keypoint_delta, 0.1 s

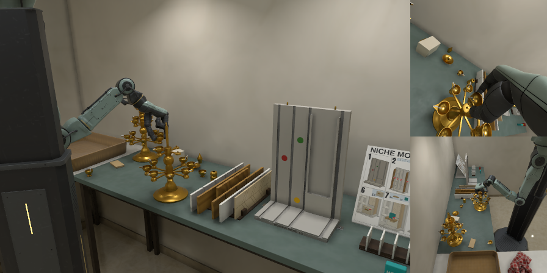R -217 413 1396, 12 97 -21, 86 1 51, 19, tips 19 29 149, 20 82 150, 8 54 76, -13 52 68. Base. Camera 1484, -1 29 96, 100 3 0

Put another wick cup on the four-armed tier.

R497503490514498502487499487t501511498i501490498m500500501r500500500 B500500500
